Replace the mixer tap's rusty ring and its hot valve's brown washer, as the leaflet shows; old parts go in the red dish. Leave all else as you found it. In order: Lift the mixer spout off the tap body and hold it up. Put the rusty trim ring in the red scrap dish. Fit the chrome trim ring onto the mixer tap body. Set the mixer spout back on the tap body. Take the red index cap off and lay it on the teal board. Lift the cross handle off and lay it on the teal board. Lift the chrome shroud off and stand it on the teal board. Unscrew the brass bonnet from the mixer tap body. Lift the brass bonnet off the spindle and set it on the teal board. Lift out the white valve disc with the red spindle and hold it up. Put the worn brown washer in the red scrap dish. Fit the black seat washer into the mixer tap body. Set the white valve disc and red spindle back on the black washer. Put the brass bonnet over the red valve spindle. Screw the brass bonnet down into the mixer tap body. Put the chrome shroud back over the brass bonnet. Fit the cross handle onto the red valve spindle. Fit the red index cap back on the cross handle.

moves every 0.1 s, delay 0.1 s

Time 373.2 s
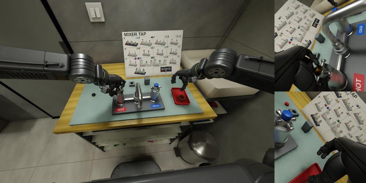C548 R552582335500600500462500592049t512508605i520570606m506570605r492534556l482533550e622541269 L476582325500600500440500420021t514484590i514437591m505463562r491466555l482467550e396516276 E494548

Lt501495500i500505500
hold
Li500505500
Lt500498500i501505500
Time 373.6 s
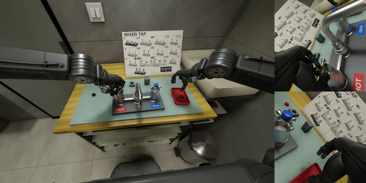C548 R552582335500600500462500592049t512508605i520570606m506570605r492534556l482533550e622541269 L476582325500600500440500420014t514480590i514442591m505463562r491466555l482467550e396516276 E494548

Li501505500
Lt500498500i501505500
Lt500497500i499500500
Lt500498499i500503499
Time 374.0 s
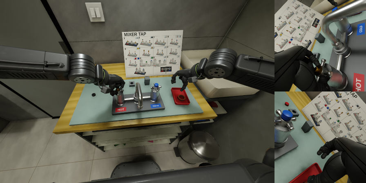C548 R552582335500600500462500592049t512508605i520570606m506570605r492534556l482533550e622541269 L476582325500600500440500420010t514478591i515446592m505463562r491466555l482467550e396516276 E494548

Lt500493497i501508496m500500498r500500498l501500499
Lt501488494i503514492m500500497l501500498
Lt502486494i503514492r500500497
Lt502485494i503515492m500500497l501500498
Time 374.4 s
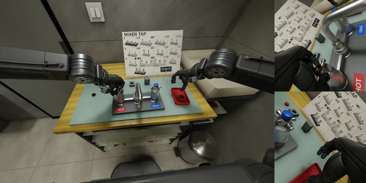C548 R552582335500600500462500592049t512508605i520570606m506570605r492534556l482533550e622541269 L476582325500600500440500420009t514477590i515447591m505463560r491466554l482467549e396516276 E494548

L500498499r500500498l501500498
L500497499m500500497r500500498
L500495499r500500498l500500498
L500492499
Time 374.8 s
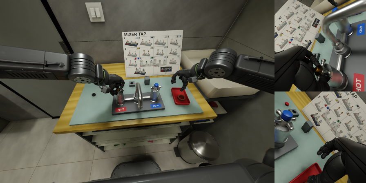C548 R552582335500600500462500592049t512508605i520570606m506570605r492534556l482533550e622541269 L476582325500600500440500420009t515476591i515447592m505463557r492466551l483467546e396516276 E494548

L500488499t501485493m500500498r500500498l500500498
L500483498
L500478498
L499473499t501485492m500499498r500499498l500499499
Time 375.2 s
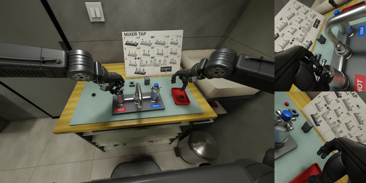C548 R552582335500600500462500592049t512508605i520570606m506570605r492534556l482533550e622541268 L477579325500600500440500420009t514476591i515447592m505463555r492466550l482467544e396515275 E494548

L496472501
L492474505
L482488514e493503495
L472504523e489512497
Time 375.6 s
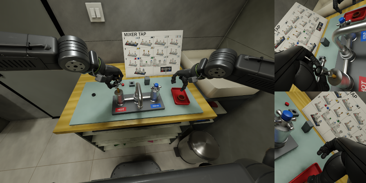C548 R552582335500600500462500592049t512508605i520570606m506570605r492534556l482533550e622541269 L475571326500600500440500420009t514476591i515447592m505462553r492466548l482466544e395514273 E494548

L463521530e486521500
L459536533500501500500e486528503
L458545534e487531505
L459550533e490531507
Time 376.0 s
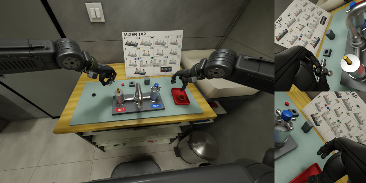C548 R552582335500600500462500592049t512508605i520570606m506570605r492534556l482533550e622541269 L464577336500600500440500420009t514476591i515447592m505462553r492466548l482466544e391519273 E494548

L462552531e493531509
L465554528501501500500e495531510
L472554522
L480550515
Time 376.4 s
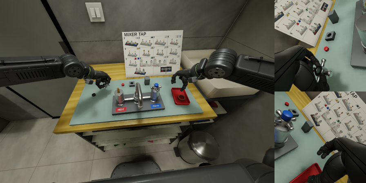C548 R552582335500600500462500592049t512508605i520570606m506570605r492534556l482533550e622541268 L452594346501600500439500421009t514476591i515447592m505462553r492466548l482466544e388529275 E494548

L489537508
L495524503
hold
L499505499
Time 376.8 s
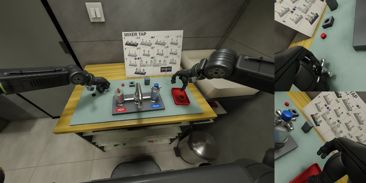C548 R552582335500600500462500592049t512508605i520570606m506570605r492534556l482533550e622541268 L449606349501600500438500421009t514476591i515447592m505462553r492466548l482466544e388536277 E494548

hold
hold
hold
Lt501492497i502508496
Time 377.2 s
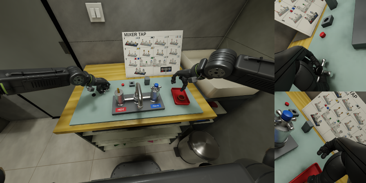C548 R552582335500600500462500592049t512508605i520570606m506570605r492534556l482533550e622541269 L448607349501600500439501421009t514476591i515447592m505462553r492466548l482466544e388537278 E494548

L500500499t500500501i500501500
Lt500501500i500499500
Lt500502500i499498500
Lt500503500i500498500
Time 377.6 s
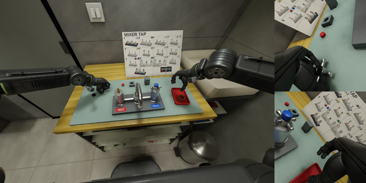C548 R552582335500600500462500592049t512508605i520570606m506570605r492534556l482533550e622541269 L448607349501600500439501421011t514477591i515446593m505462553r492466548l482466544e388537278 E494548

Lt499503500i499497500
Lt499508500i499492499m500501503r500500502l500500501
Lt499505499m500500505r500501505l500501504
Lt500502499m500500505
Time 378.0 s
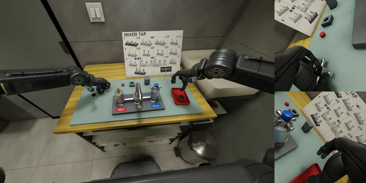C548 R552582335500600500462500592049t512508605i520570606m506570605r492534556l482533550e622541268 L448607349501600500439501421019t513483591i514440592m505463554r492466549l482466544e388537278 E494548

Li500499500m500500505
L500496499m500501504r500500502
L500490499m500501504r500500502l500500501
L500481499
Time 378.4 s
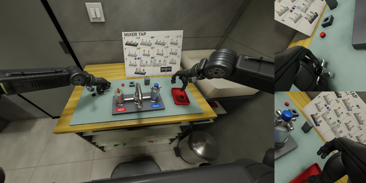C548 R552582335500600500462500592049t512508605i520570606m506570605r492534556l482533550e622541268 L448607349501600500439501421020t513483590i514438592m505463561r492467553l482467548e388537278 E494548

L501472498r500500502l501500501
L504470495l501500501e501486496
L510475490l500500501
L514485486l500500501
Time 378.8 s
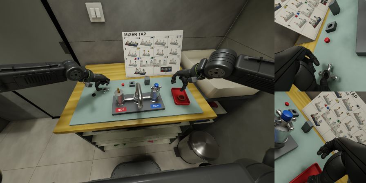C548 R552582335500600500462500592049t512508605i520570606m506570605r492534556l482533550e622541268 L449599349501600501439501421020t513483590i514438592m505464562r492467555l482467549e388534276 E494548

L516496485l500500501
L513501488
L508503492
hold
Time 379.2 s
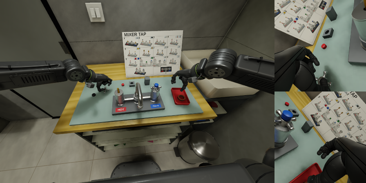C548 R552582335500600500462500592049t512508605i520570606m506570605r492534556l482533550e622541269 L454597345500600501439501421020t513483590i514438592m505464562r492467556l482467550e388531276 E494548

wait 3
Lt500501501i500499501
Lt501504507i500493508m499499510
Lt501514513i501483513m499488529
Lt501522512i505477511m499463540
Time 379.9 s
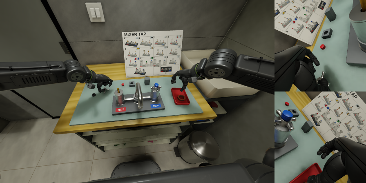C548 R552582335500600500462500592049t512508605i520570606m506570605r492534556l482533550e622541269 L454597344501600500439501421022t514484592i514436594m505464564r492467556l482467550e388531276 E494548

Lt499522506i504481504m501451532
Lt498514501i504493500m501460515
Li503497499m501476502
Lt499503499
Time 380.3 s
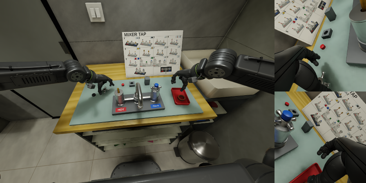C548 R552582335500600500462500592049t512508605i520570606m506570605r492534556l482533550e622541269 L454597344501600500439501421079t513508604i518413605m505420606r492467556l482467550e388531276 E494548

Lt500501500
Lt500494501i501501500m500502500
L503496496t500488501i500507500m500509500
L508492492t500485501i500511500m500512500
